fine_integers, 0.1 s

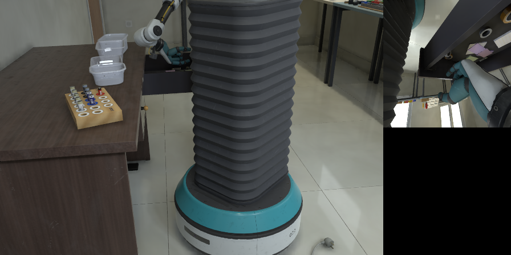R -74 -350 737, -82 58 -3, -26 -41 -88, 34, tips 15 13 124, 15 80 125, 6 43 74, -10 40 66, -21 39 60. Base. Camera 1106 797 1141, -65 -63 -42, -68 73 -3
-7406,-34968,73680,-16723,-3871,11155,3385,1543,1288,12436,1528,8016,12499,640,4329,7433,-1011,4043,6623,-2133,3887,5982,0,0,0

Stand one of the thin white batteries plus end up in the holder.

-12748,-38321,71396,-19173,-366,12109,3370,1546,1294,12437,1532,8018,12497,569,4336,7418,-1014,4050,6628,-2105,3880,5980,-6,13,2
